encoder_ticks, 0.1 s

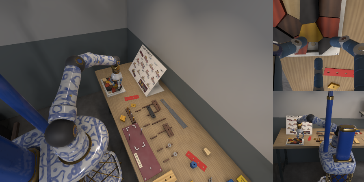R joints -73 69 -45 68 50 61 57, 437 454 61, 0 2 -100, 84 -54 -1, 48, tips 0 -32 147, 28 16 146, -27 16 147. Torso joints 589. Base. Camera 222 -316 842, 32 60 -74, 90 -43 4
1220,2834,1537,2821,2613,2745,2694,48,0,-32,147,28,16,146,-27,16,147,589,0,0,2048

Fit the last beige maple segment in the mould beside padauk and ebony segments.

1243,2823,1530,2849,2612,2740,2649,47,0,-31,147,27,16,146,-28,16,147,589,0,0,2048
